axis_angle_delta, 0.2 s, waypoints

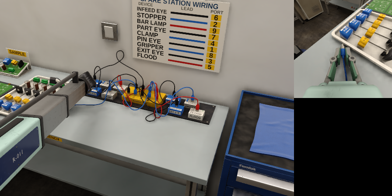R 708 372 19, -56 65 -51, 76 65 0, 13. Base. Camera -130 -475 753, 79 33 -52, 39 -92 1

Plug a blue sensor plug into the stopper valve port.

position: 1.9 -1.3 10.6; rotation: -0.79 -0.61 -0.09 11.1; gripper: 0.0
base: 0.0 0.0 0.0
